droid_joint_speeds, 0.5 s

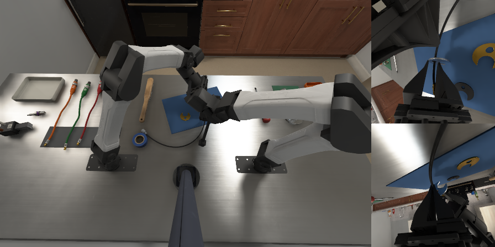R joints 62 -10 137 27 127 57, 262 -83 908, 70 2 -71, 4 100 7, 2. L joints 40 38 79 49 53 34, 314 -78 916, -25 -58 -77, 11 78 -62, 22. Camera -95 1 1487, 48 1 -88, 1 -100 0

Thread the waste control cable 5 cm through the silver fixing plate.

[-0.04, 0.08, 0.03, -0.09, -0.06, -0.01, 1.00, 0.03, -0.06, 0.17, -0.20, 0.13, 0.01, 0.85]
